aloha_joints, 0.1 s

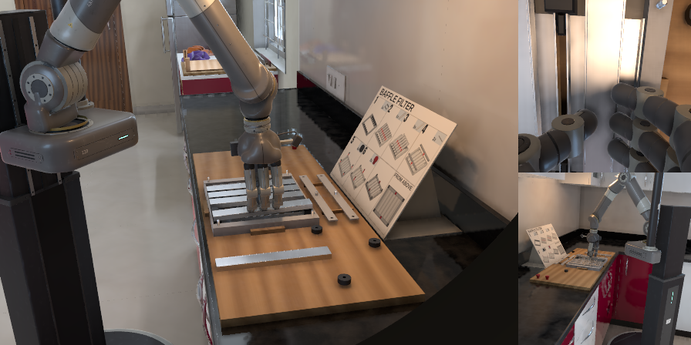R joints -19 31 1 116 -8 36 59, 520 168 74, 2 3 -100, 64 -76 0, 10, tips 0 -19 176, 30 15 178, 0 15 178, -30 15 178. Torso joints 814. Base. Camera 1110 -828 586, -48 80 -36, 86 50 -3
[-0.333, 0.546, 0.009, 2.024, -0.137, 0.625, 1.031, 0.07, 0.000, -0.019, 0.176, 0.030, 0.015, 0.178, 0.000, 0.015, 0.178, -0.030, 0.015, 0.178, 0.814, 0.000, 0.000, 0.000]

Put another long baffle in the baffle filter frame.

[-0.340, 0.559, 0.003, 2.013, -0.146, 0.641, 1.034, 0.00, 0.000, -0.008, 0.172, 0.030, 0.009, 0.176, 0.000, 0.009, 0.176, -0.030, 0.011, 0.176, 0.814, 0.000, 0.000, 0.000]
